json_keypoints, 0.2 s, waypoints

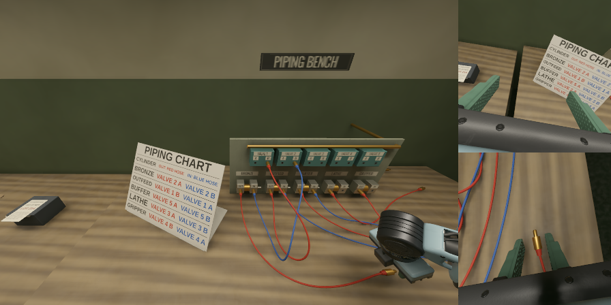R 393 -481 902, 7 -49 -87, -99 -12 -2, 34. L 360 515 1251, 83 -9 -55, -11 -99 0, 110. Base. Camera 170 0 1404, 87 0 -49, 0 -100 0
{"right": {"points": [384.1, -422.6, 1006.3, 419.9, -478.0, 902.5, 366.0, -484.3, 901.4]}, "left": {"points": [260.5, 525.9, 1316.7, 353.3, 450.8, 1250.6, 367.2, 580.0, 1251.2]}, "base": [0.0, 0.0, 0.000]}

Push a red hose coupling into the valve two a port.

{"right": {"points": [383.2, -422.4, 1002.6, 419.1, -478.0, 898.9, 365.1, -484.1, 897.7]}, "left": {"points": [260.1, 526.1, 1317.1, 353.0, 451.0, 1251.1, 366.9, 580.2, 1251.7]}}
